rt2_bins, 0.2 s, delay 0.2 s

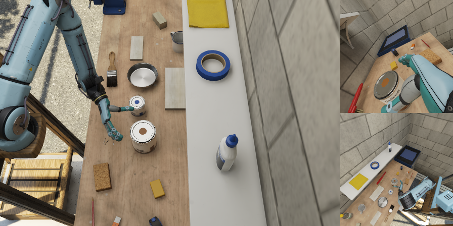R 547 57 147, 90 -25 -36, -26 -96 0, 96, tips 15 -19 119, 21 116 118, 4 118 118, -12 118 115, -29 115 95. Camera 710 -530 1263, 1 49 -87, 100 -1 1

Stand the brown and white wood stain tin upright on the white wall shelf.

0 142 123 117 127 122 129 0 128 117 124 128 133 127 128 130 128 128 128 128 128 128 128
